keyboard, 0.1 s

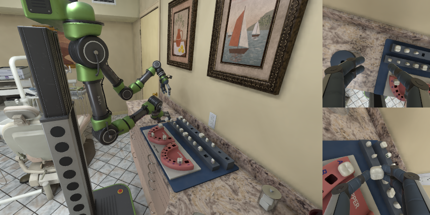R 44 507 1021, 59 58 56, 73 -68 -7, 22, tips 0 -20 145, 12 20 146, -12 19 146. L 55 367 1259, 24 97 10, 50 -4 -87, 52, tips 0 35 145, 12 -34 147, -12 -34 147. Base. Camera 634, 0 37 93, 100 -1 0

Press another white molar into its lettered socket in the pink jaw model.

R> a8 w1 e6 j5 x15
